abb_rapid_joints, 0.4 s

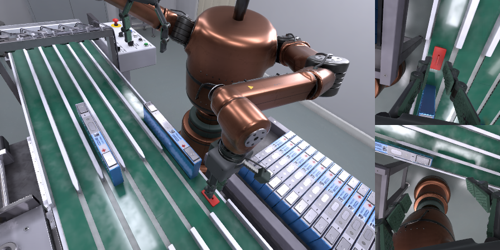R joints 126 92 -77 103 -57 114 -122, 419 -307 306, 0 0 -100, -22 -97 0, 113. L joints 111 26 -83 62 106 -89 103, 738 -16 61, 0 0 -100, 71 -71 0, 27. Torso joints 250. Camera 1016 -113 577, -70 -2 -71, -15 98 11
T_ROB_R: MoveAbsJ [125.9,92.3,-76.6,103.3,-56.8,114.5,-121.7], vmax, fine, tool0;
T_ROB_R: g_MoveTo 113.2;
T_ROB_L: MoveAbsJ [111.2,26.4,-83.3,61.8,105.6,-88.6,102.9], vmax, fine, tool0;
T_ROB_L: g_MoveTo 27.1;
Set_torso [250.4];

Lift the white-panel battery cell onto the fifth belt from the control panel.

T_ROB_R: MoveAbsJ [123.5,91.9,-79.6,99.8,-61.0,111.9,-105.0], vmax, fine, tool0;
T_ROB_R: g_MoveTo 96.1;
T_ROB_L: MoveAbsJ [118.9,28.1,-80.7,57.8,110.2,-96.9,100.8], vmax, fine, tool0;
T_ROB_L: g_MoveTo 78.4;
Set_torso [249.5];
